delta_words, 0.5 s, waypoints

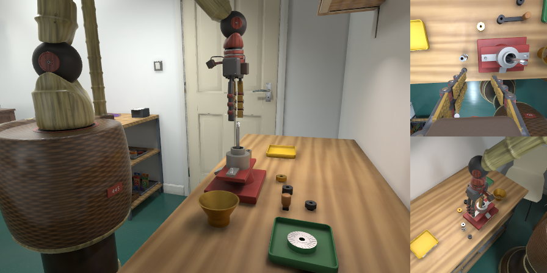R 95 127 854, 1 100 0, -36 1 -93, 57. Base. Camera 346, -1 23 97, 100 3 0

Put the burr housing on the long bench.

R left 1 up 26 near 105 tipaway 0 B500500500
